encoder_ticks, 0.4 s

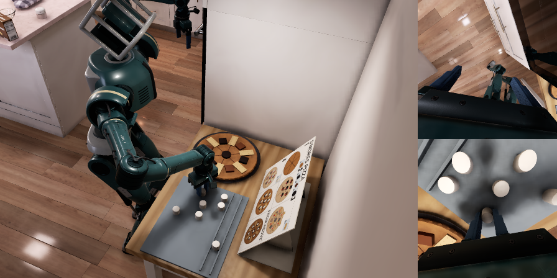R joints 100 65 -120 114 -94 70 -84, 394 -309 31, -1 -1 -100, -74 -68 1, 25. L joints 47 131 -36 127 122 -87 40, 221 444 264, 1 0 -100, 52 -85 0, 110. Torso joints 405. Base. Camera 459 -1181 1176, -4 71 -70, 100 8 3
3189,2793,682,3344,974,2844,1087,25,2578,3538,1639,3494,3435,1058,2504,110,405,0,0,2048

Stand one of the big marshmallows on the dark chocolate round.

3216,2798,703,3355,999,2882,1087,22,2577,3538,1639,3493,3435,1058,2504,110,405,0,0,2048
